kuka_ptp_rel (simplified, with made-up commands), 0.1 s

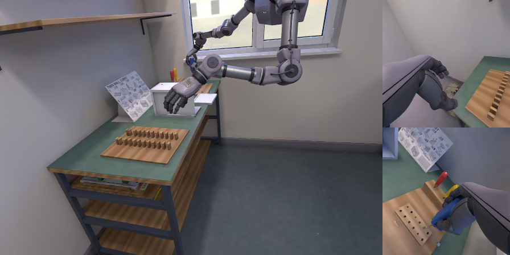R joints 34 48 37 66 -59 -52, 492 -695 1027, -1 0 -100, 100 10 -1, 35, tips 15 20 124, 22 69 125, 5 70 125, -13 68 122, -32 64 110. L joints 0 24 105 -3 -55 60, 541 432 1095, 42 -13 -90, -71 -66 -24, 65, tips 15 -6 124, 24 -87 125, 5 -87 125, -14 -86 122, -36 -87 109. Torso joints 656. Base. Camera 426 1240 1417, 7 -88 -47, -99 -2 -11

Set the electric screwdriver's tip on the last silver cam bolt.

R: PTP_REL {A1 -0.82, A2 0.11, A3 1.09, A4 0.18, A5 0.04, A6 0.73}
R: GRIP(20.1)
L: GRIP(65.2)
